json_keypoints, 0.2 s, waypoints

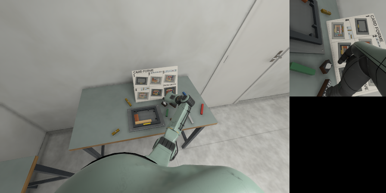R 490 -537 85, 22 -38 -90, 93 37 7, 54, tips 19 6 149, 20 105 150, 8 52 90, -14 48 80. Base. Head -31 50. Camera 96 -40 876, 55 -34 -77, -52 -85 0
{"arm": {"points": [463.5, -491.9, 192.9, 456.1, -551.1, 82.4, 524.3, -523.8, 87.8], "thumb": [19.4, 6.3, 148.6], "index": [19.7, 105.5, 149.9], "middle": [7.9, 52.4, 89.6], "ring": [-13.7, 48.4, 80.0]}, "base": [0.0, 0.0, 0.000], "head": [-0.550, 0.873]}

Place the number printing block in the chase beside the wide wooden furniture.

{"arm": {"points": [468.6, -525.8, 185.9, 452.1, -583.9, 75.9, 522.5, -562.8, 78.8], "thumb": [20.0, 5.9, 148.6], "index": [19.8, 105.7, 149.9], "middle": [7.9, 52.7, 90.0], "ring": [-13.7, 48.4, 80.2]}, "base": [-0.2, 0.0, 0.000]}
